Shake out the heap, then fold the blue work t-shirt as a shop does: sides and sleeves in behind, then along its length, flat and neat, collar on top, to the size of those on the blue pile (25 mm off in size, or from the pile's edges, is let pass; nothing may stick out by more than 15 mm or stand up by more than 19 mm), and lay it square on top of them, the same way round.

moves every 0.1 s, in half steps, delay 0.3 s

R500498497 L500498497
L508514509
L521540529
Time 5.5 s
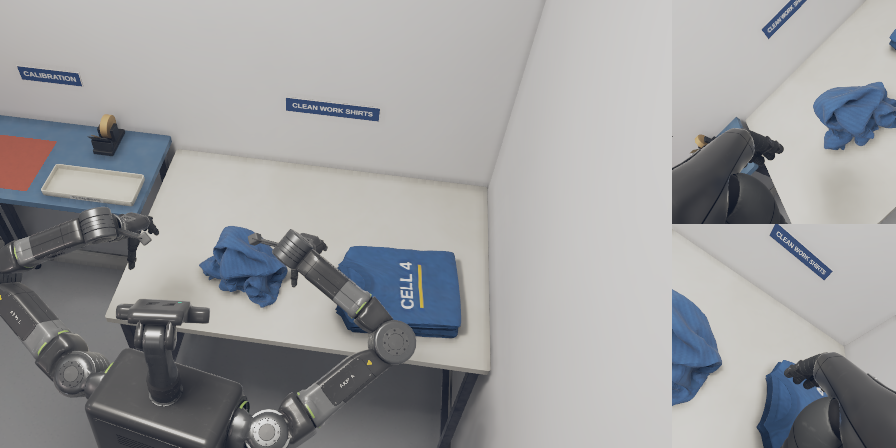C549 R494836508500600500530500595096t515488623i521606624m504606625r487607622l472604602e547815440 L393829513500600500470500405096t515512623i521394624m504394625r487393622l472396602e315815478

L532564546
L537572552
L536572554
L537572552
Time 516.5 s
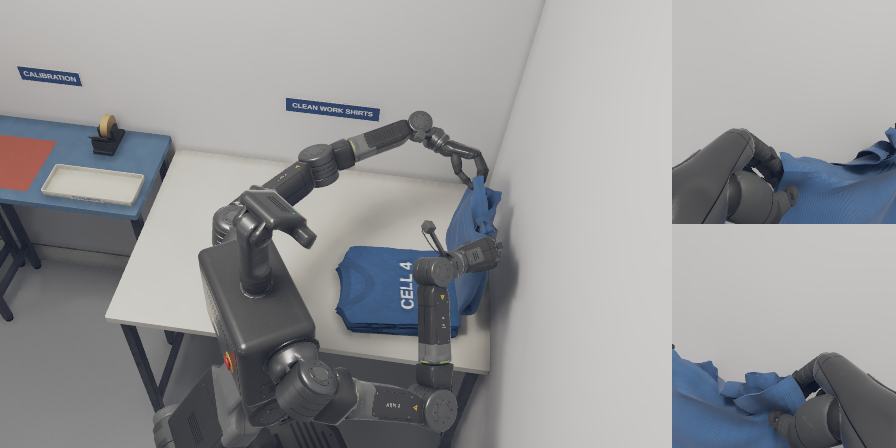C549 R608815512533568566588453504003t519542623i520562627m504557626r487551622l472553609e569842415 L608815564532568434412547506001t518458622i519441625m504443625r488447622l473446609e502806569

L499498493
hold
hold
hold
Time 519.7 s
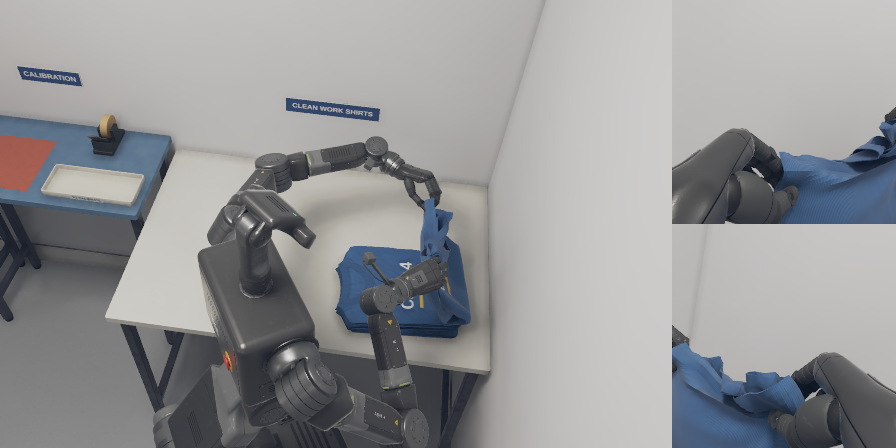C549 R578839511538566565579441513002t519542623i520562627m504557626r487551622l472553609e555859408 L579839564537566434421559515001t518458622i519441625m504443625r488447622l473446609e471825579

R462526497498498494500 L463526499502502496500
R463530499499498496500 L465528498503504495500
R463532499499498496500 L465530498502504493500
R465534498498496494500e484512490 L465532498502504493500e476528489
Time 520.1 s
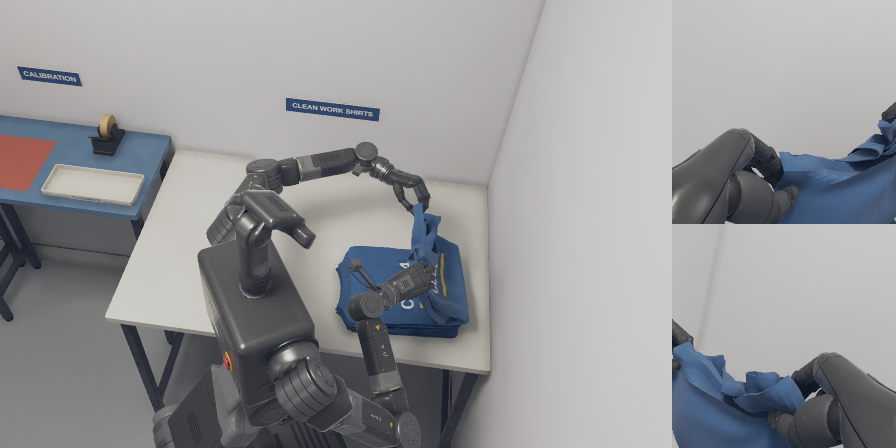C549 R571843512539565565577438516002t519542623i520562627m504557626r487551622l472553609e552863407 L573844564538565434423562517001t518458622i519441625m504443625r488447622l473446609e465830579

R465532498498496494500e487510490 L465534498501504494500e474530487
R465534498498496494500e484512490 L466534496501504494500
R465534498499496496500e478514492 L466532499502504496500
R465534498499496493500e480514491 L466532499503504495500e479526486
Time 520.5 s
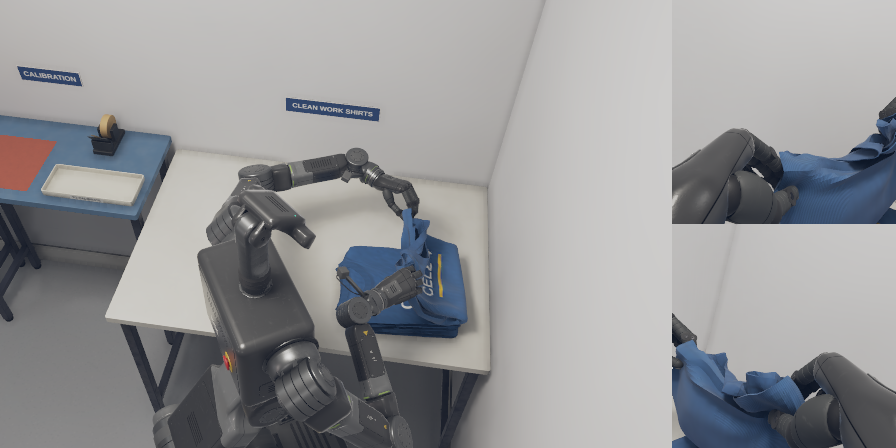C549 R564850512540565565575436518002t519542623i520562627m504557626r487551622l472553609e547866406 L567850564539564434426565519001t518457622i519441625m504443625r488447622l473446609e459834577

R465534498499496493500e481512492 L466532499502504493500
R465534498e481512495 L466536496502504493500
R465534498499496496500 L466534499501504494500e479520486
R468532498499496496500 L468532498502504496500e483526483
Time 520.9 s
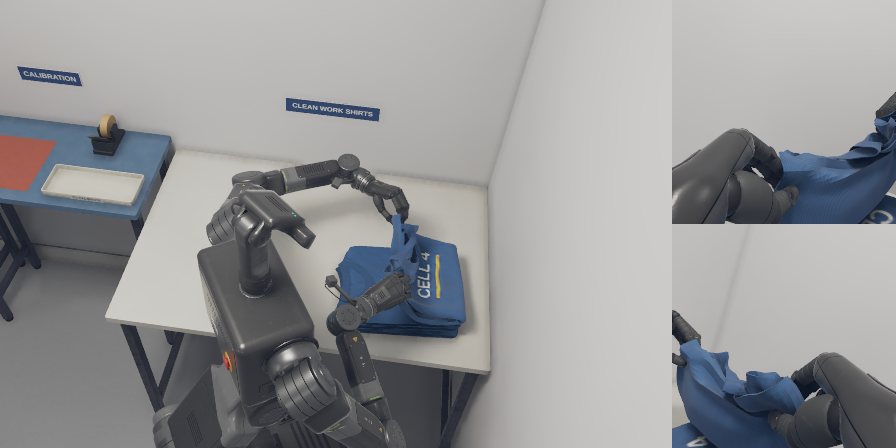C549 R557857512541564565571433521002t520542623i520562627m504557626r487551622l472553609e544868404 L559857564540564434429567522001t518457622i519441625m504443625r488447622l473446609e455839575

R470532498498498494500 L469532497502504496500e485526481
R473532499498498494500 L472530497502502496500
R473530499 L473532499502502496500
R472532497499498496500 L473532499502502496500
